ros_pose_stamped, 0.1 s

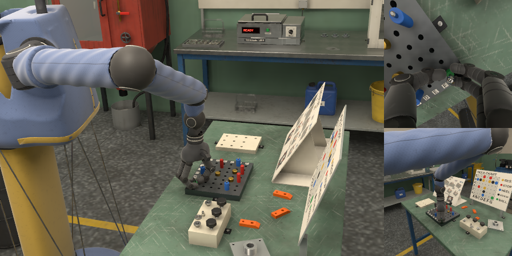R 629 -201 26, -2 -4 -100, -78 -63 4, 5, tips 0 -15 158, 15 13 160, -15 12 160. Base. Camera 871 -1678 945, -15 90 -42, 99 14 -6
pose: {position: {x: 0.6290, y: -0.2008, z: 0.0261}, orientation: {x: 0.902, y: -0.431, z: -0.003, w: 0.023}}
gripper: {position: 0.0049}
thumb: {thumb_x: 0.0000, thumb_y: -0.0148, thumb_z: 0.1577}
index: {index_x: 0.0152, index_y: 0.0131, index_z: 0.1600}
middle: {middle_x: -0.0152, middle_y: 0.0121, middle_z: 0.1598}
base: {forward: 0.0000, left: 0.0000, turn_left: 0.000}

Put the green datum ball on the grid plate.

pose: {position: {x: 0.6291, y: -0.2008, z: 0.0262}, orientation: {x: 0.902, y: -0.431, z: -0.003, w: 0.023}}
gripper: {position: 0.0152}
thumb: {thumb_x: 0.0000, thumb_y: -0.0189, thumb_z: 0.1589}
index: {index_x: 0.0152, index_y: 0.0173, index_z: 0.1604}
middle: {middle_x: -0.0152, middle_y: 0.0191, middle_z: 0.1598}
